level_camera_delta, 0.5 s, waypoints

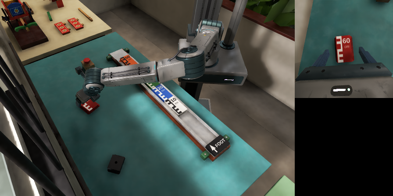R -283 724 629, -38 86 33, 65 0 76, 90. Base. Camera 785, 0 75 66, 100 1 0

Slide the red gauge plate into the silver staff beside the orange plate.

R489534510500499500500 B500500500
